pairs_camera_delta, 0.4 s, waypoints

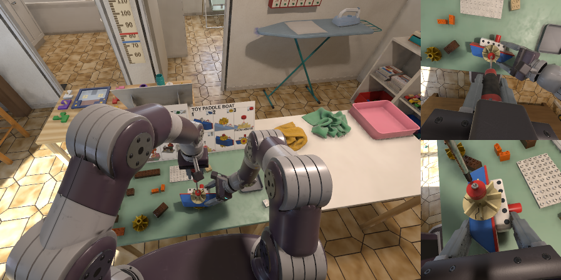R -10 249 876, -67 48 57, -2 -78 63, 69. L -54 124 704, 1 65 76, 100 -7 4, 30. Base. Camera 901, 0 -64 -77

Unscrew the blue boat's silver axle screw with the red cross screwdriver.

R: position x=+0 y=+0 z=+0 rotation rx=+0.1 ry=+0.0 rz=+0.1 grip=-10 | L: position x=-2 y=+0 z=+1 rotation rx=+0.3 ry=+33.6 rz=+40.1 grip=-10 | base forward=+0 left=+0 turn_left=+0.0
